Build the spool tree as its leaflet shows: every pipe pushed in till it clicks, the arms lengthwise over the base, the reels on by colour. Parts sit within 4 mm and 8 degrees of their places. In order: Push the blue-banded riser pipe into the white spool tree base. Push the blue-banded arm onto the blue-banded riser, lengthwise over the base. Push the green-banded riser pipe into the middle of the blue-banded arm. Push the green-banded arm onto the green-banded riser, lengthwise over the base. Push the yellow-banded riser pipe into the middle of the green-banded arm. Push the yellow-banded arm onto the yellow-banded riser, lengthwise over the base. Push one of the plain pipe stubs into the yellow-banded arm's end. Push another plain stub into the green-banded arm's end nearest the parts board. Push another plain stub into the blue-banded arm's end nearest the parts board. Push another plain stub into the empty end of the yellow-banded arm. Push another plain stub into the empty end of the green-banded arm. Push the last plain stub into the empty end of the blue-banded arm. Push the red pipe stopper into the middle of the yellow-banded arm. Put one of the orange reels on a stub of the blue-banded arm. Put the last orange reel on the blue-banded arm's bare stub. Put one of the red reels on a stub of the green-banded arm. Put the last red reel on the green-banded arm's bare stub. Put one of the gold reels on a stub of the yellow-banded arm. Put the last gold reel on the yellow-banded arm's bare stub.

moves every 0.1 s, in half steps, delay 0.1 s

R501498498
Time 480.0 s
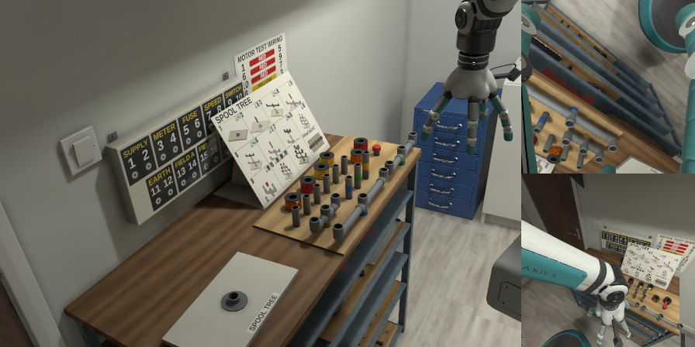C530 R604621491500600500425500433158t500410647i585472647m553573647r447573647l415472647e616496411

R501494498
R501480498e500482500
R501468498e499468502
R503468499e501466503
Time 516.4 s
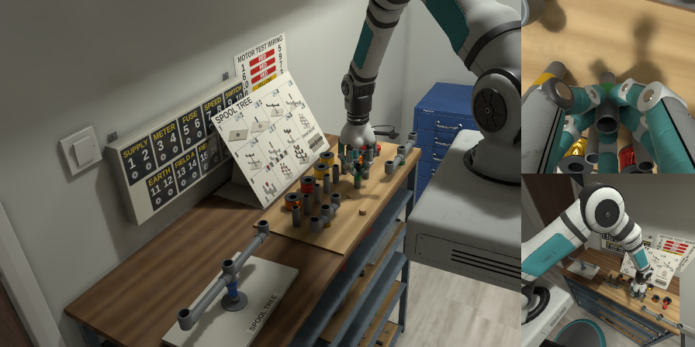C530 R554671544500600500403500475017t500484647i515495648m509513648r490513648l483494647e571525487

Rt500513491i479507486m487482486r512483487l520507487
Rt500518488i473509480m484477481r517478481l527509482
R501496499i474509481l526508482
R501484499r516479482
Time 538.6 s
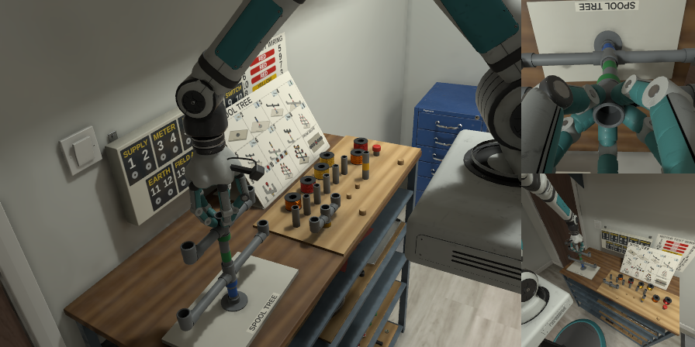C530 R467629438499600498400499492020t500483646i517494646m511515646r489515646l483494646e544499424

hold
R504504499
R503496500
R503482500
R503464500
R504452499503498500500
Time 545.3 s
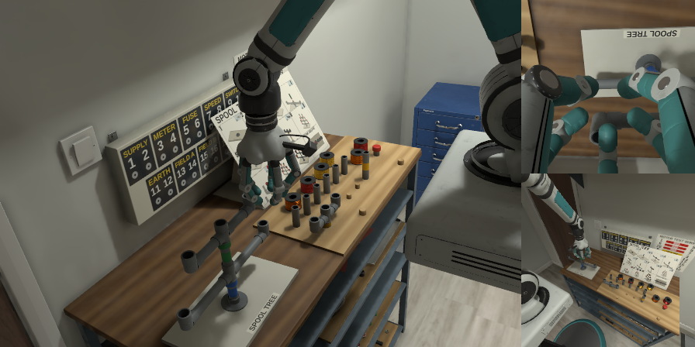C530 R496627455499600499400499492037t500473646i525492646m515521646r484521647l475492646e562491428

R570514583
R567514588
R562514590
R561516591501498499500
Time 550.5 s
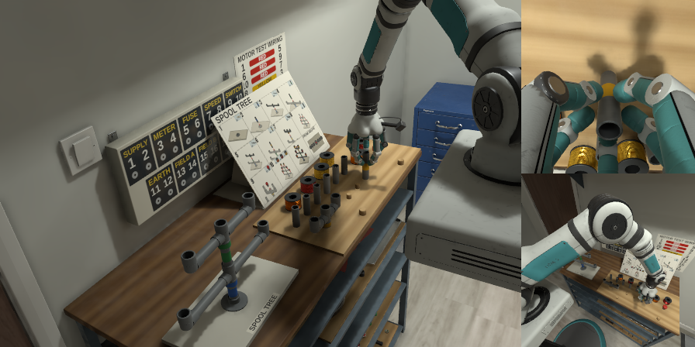C530 R562670556500600500401500490022t500480646i519494647m511515647r490514646l482494647e576530491

Rt500504500i495502500m497496500r503496500l505502500
Rt500504500i499500500m497496500r501500500l505502500
Rt500503499i494502497m496495497r504495497l506502497
Rt500510494i484505490m490487490r510486490l516505490
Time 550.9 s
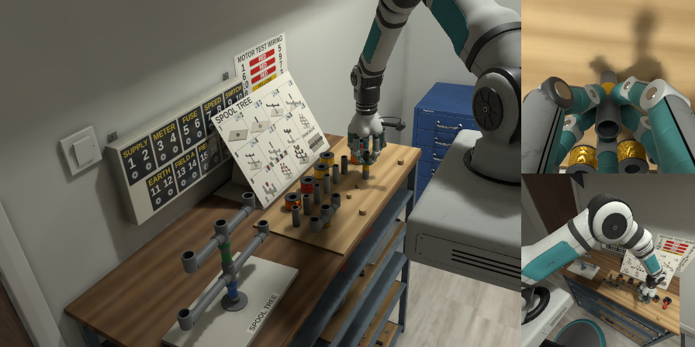C530 R562670556500600500401500490016t500483647i517494647m509513648r491513647l485496648e576530491

Rt500516489i475508483m485479482r515478482l524507482
Rt500518488i474509482m484478481r516478481l526508481
R500494497i475508482m485479482r515479482
R500484497l524508482
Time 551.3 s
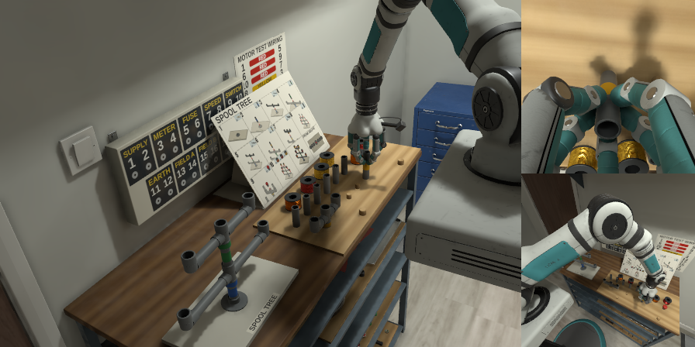C530 R562670556500600500401500490013t500484646i516496646m508511646r493511646l486496646e576530491

R500470497i475507483
R499454496
R497444491
R485438473
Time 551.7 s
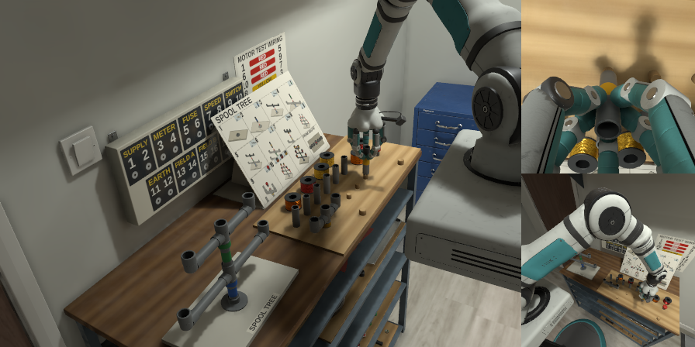C530 R562663556500600500401500490013t500484646i515496646m508511646r492511646l486497646e577524487

R472436452
R460442434i475506483r514479483l525506482
R450454421
R447460415
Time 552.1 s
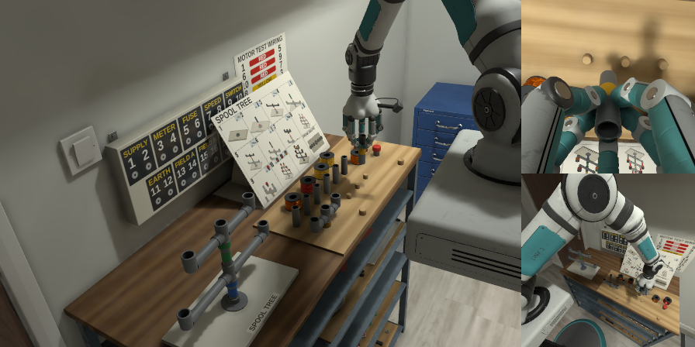C530 R553649543500600500401500490013t500484646i515495646m508511646r492511646l486496646e574512476

R446462414
R446464414
R447464415
R447464415
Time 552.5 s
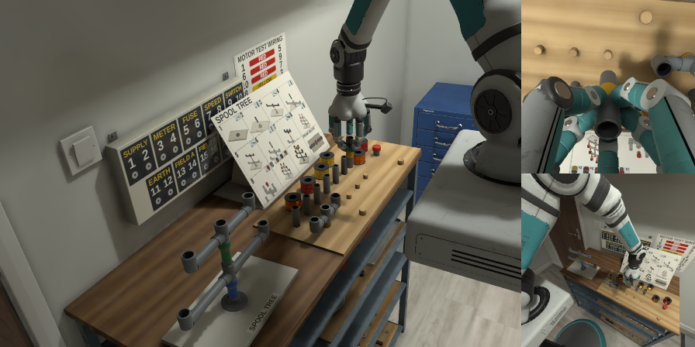C530 R543642526500600500401500490013t500484646i515495646m508511646r492511646l486496646e570502463

R447464415
R447464415
R447462415
R447462415
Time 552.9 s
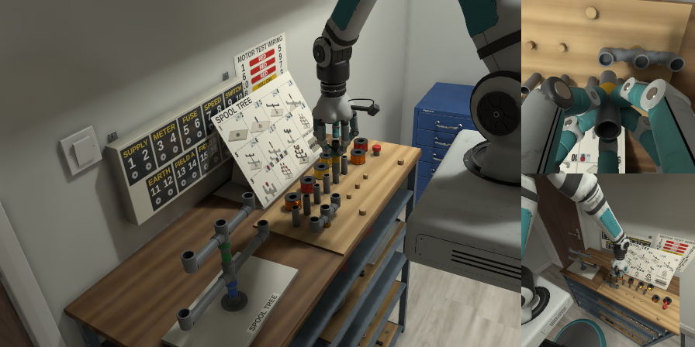C530 R531635507500600500401500490013t500484646i515495646m508511646r492511646l486496646e568495449

R447464415
R447464415
R447464415
R449464416i475505483
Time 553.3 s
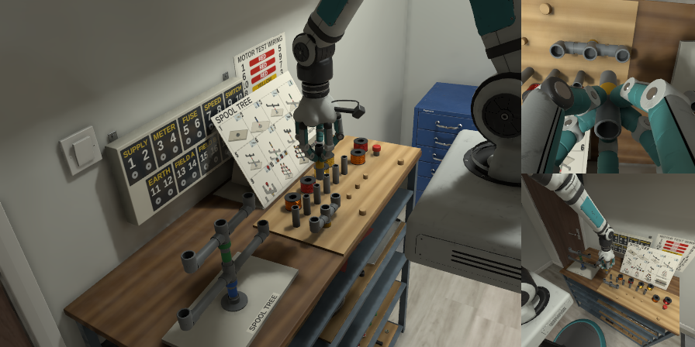C530 R519627489500600500401501490013t500484646i515495646m508511646r492511646l486496646e569490437

R447464418
R444464418
R442464420
R436466423
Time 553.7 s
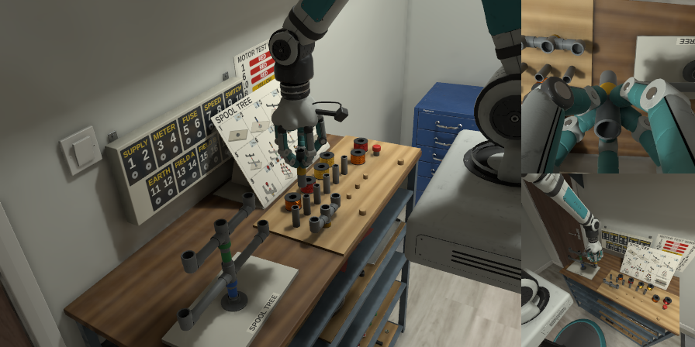C530 R506619470500600500401500490013t500484646i515495646m508511646r492511646l486496646e570488428

R431468427
R427470431
R423472435
R420472438
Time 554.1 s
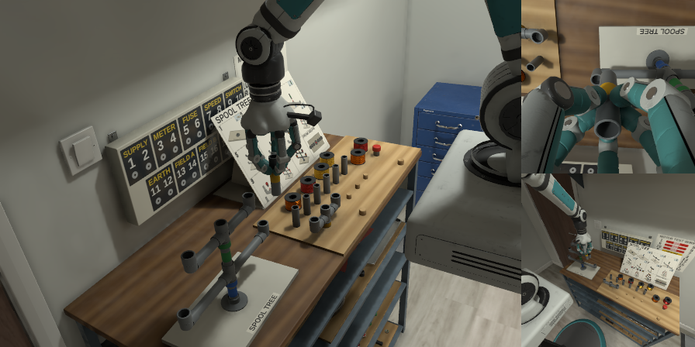C530 R491613454501600500401501490013t500484646i515495646m508511646r492511646l486496646e566489424

R420474441i474505483r513479484
R425478447
R433482456
R451486469
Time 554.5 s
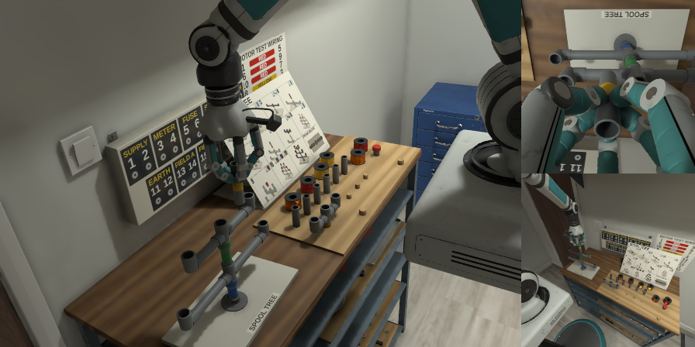C530 R473608441501600500401501490013t500484646i515495646m508511646r492510646l486496646e557492422

R469490482
R487494493
hold
R503496500
